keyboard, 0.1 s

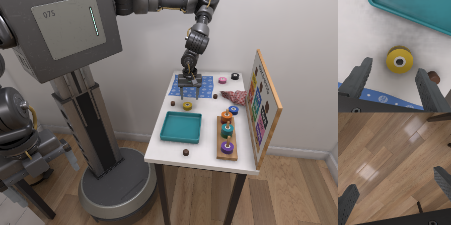R -298 403 258, 0 100 0, 68 0 73, 110. L 70 594 845, 0 100 0, -100 0 8, 64. Base. Camera 1451, -4 63 77, 100 6 0

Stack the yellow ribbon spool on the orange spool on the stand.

L> a1 f13 w1
